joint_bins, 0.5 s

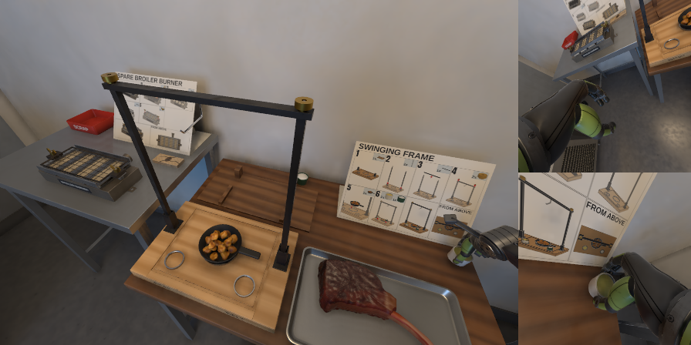R joints 37 67 -60 61 46 -39 63, 464 -644 785, 0 -1 -100, 65 -76 1, 46, tips 15 15 124, 24 75 125, 6 77 125, -10 41 58, -21 40 52. L joints 90 138 -89 113 104 -57 -23, 180 578 1025, -1 -1 -100, -100 -9 2, 42, tips 15 -18 124, 24 -75 125, 7 -76 125, -10 -40 66, -22 -39 60. Torso joints 458. Base. Head 0 41. Camera 105 -1 1436, 76 0 -65, 0 -100 0

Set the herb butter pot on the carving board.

124 186 136 222 146 116 118 84 128 126 128 128 129 129 128 129 129 128 129 129 127 129 128 128 128 128 128 128 128 128 113 128 128 128 128 128 128 128 128 128 128 128 128 128 128 128 128 128 128 128 128 128
